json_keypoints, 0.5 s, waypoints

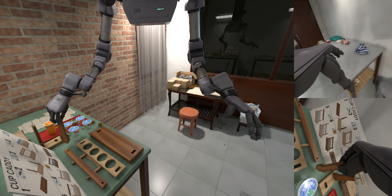R 363 -464 1000, -1 -37 -93, 100 -2 -1, 6, tips 15 34 124, 21 55 126, 5 55 125, -12 43 56, -28 40 51. L 458 353 1050, 44 -22 -87, -75 -62 -23, 96, tips 15 12 123, 26 -105 124, 5 -106 125, -16 -106 122, -40 -102 103. Base. Camera 904 75 1380, -91 -11 -40, -11 99 -3
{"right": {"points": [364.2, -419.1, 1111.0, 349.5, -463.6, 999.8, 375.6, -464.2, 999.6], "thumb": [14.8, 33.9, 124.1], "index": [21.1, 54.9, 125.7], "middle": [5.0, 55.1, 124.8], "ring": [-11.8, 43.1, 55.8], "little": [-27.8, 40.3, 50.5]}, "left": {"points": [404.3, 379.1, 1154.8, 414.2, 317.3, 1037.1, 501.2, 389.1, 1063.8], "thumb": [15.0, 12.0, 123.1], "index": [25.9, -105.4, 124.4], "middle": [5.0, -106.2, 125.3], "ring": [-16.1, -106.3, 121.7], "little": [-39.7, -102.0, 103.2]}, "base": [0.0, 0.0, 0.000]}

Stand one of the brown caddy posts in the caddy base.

{"right": {"points": [333.5, -361.1, 1114.9, 339.0, -406.0, 1003.4, 357.8, -399.1, 1003.3], "thumb": [18.0, 54.8, 116.2], "index": [20.1, 40.4, 119.7], "middle": [5.0, 47.2, 120.9], "ring": [-11.7, 43.0, 55.6], "little": [-27.5, 40.0, 50.8]}, "left": {"points": [404.2, 379.3, 1154.7, 414.0, 317.3, 1037.1, 501.1, 389.2, 1063.7]}}
